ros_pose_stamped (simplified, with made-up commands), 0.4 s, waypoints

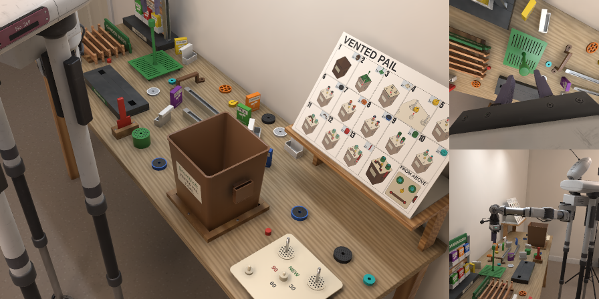R 863 159 252, 0 -1 -100, 15 -99 1, 40. Base. Camera -590 -943 1117, 67 36 -65, 48 -88 1
pose: {position: {x: 0.8628, y: 0.1594, z: 0.2523}, orientation: {x: 0.997, y: 0.077, z: 0.002, w: 0.003}}
gripper: {position: 0.0402}
base: {forward: 0.0000, left: 0.0000, turn_left: 0.000}

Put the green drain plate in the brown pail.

pose: {position: {x: 0.8604, y: 0.1586, z: 0.2017}, orientation: {x: 0.996, y: 0.088, z: -0.001, w: -0.001}}
